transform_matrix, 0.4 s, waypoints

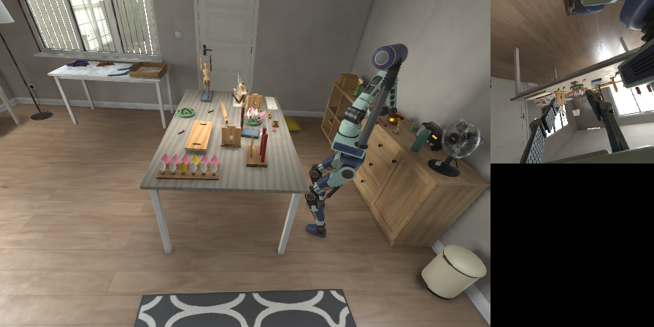R 35 -282 210, 88 18 -44, -21 98 -2, 65. Base. Camera 32 1724 1024, 34 -72 -60, -88 -47 6
matrix: -0.432 -0.206 0.878 0.035 -0.108 0.978 0.177 -0.282 -0.896 -0.018 -0.445 0.210; gripper: 0.065
base: 0.000 0.000 0.000

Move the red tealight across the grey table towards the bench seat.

matrix: -0.432 -0.205 0.879 0.035 -0.107 0.979 0.176 -0.283 -0.896 -0.018 -0.444 0.210
base: 0.075 -0.057 0.127
